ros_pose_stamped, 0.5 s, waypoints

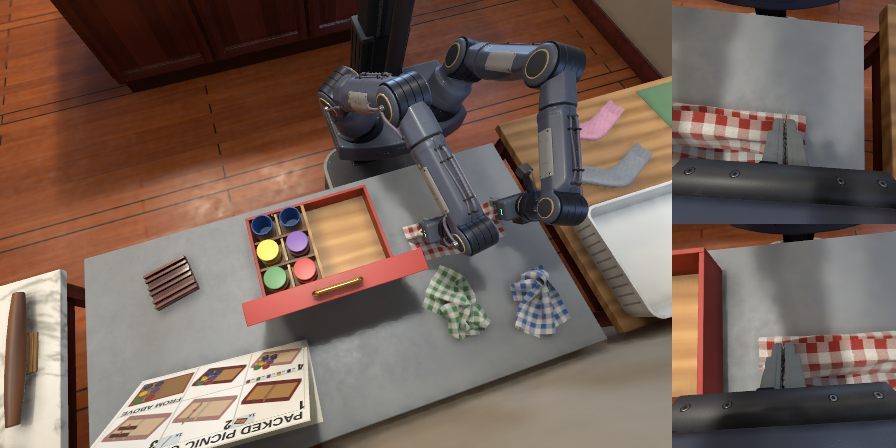R 499 -97 900, -51 0 -86, -1 100 0, 2. L 501 97 900, -51 0 -86, -1 100 0, 2. Base. Camera 759 -421 1730, -37 10 -93, 29 96 -2
right_pose: {position: {x: 0.4991, y: -0.0972, z: 0.9000}, orientation: {x: 0.003, y: -0.964, z: 0.000, w: 0.266}}
right_gripper: {position: 0.0019}
left_pose: {position: {x: 0.5005, y: 0.0967, z: 0.9001}, orientation: {x: 0.004, y: -0.964, z: 0.000, w: 0.265}}
left_gripper: {position: 0.0020}
base: {forward: 0.0000, left: 0.0000, turn_left: 0.000}

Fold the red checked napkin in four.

right_pose: {position: {x: 0.4523, y: -0.0982, z: 0.9249}, orientation: {x: 0.004, y: -0.968, z: -0.003, w: 0.250}}
right_gripper: {position: 0.0000}
left_pose: {position: {x: 0.4538, y: 0.0961, z: 0.9237}, orientation: {x: 0.004, y: -0.969, z: 0.000, w: 0.248}}
left_gripper: {position: 0.0000}
base: {forward: 0.0000, left: 0.0001, turn_left: 0.000}
